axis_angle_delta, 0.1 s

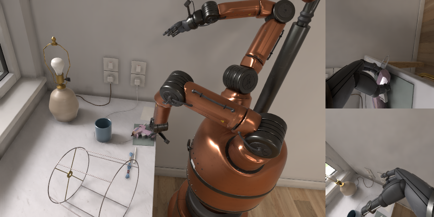R 362 -359 1265, 77 36 -54, 17 -92 -37, 60, tips 13 -11 103, 13 89 104, 5 36 64, -9 34 56. L 382 -188 782, 40 -11 -91, 36 93 4, 24, tips 14 -20 104, 21 -57 105, 6 -57 104, -9 -36 47. Camera 416 737 1688, -6 -79 -62, -99 -2 12

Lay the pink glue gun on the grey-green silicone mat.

right position: 0.0 0.0 0.0; gripper: 4.6; thumb: 0.0 1.0 -0.1; index: 0.0 -1.4 -0.5; middle: 0.0 0.0 -0.2; ring: 0.0 0.0 -0.1
left position: 0.0 0.0 0.0; rotation: -0.27 0.88 -0.39 0.2; gripper: 1.1; thumb: 0.0 -0.9 -0.2; index: -0.1 0.5 -0.1; middle: 0.0 0.4 -0.1; ring: 0.0 0.0 0.0
